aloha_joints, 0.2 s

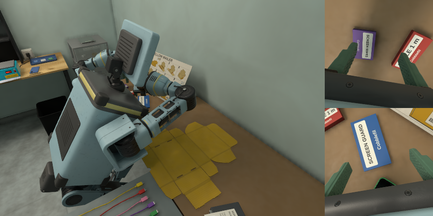R joints 139 -3 -88 110 -108 68 -119, 390 189 115, 30 49 -82, 85 -53 0, 105. L joints 137 96 -86 114 95 -104 14, 382 516 91, 1 0 -100, -9 -100 0, 75. Torso joints 244. Base. Camera -58 -803 783, 41 70 -59, 86 -52 -3
[2.395, 1.669, -1.493, 1.996, 1.658, -1.807, 0.246, 0.68, 2.427, -0.044, -1.528, 1.916, -1.882, 1.194, -2.082, 0.95, 0.244, 0.000, 0.000, 0.000]

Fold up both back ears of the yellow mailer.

[2.395, 1.669, -1.494, 1.995, 1.657, -1.806, 0.245, 0.68, 2.427, -0.046, -1.528, 1.915, -1.882, 1.195, -2.082, 0.95, 0.244, -0.041, 0.006, -0.103]
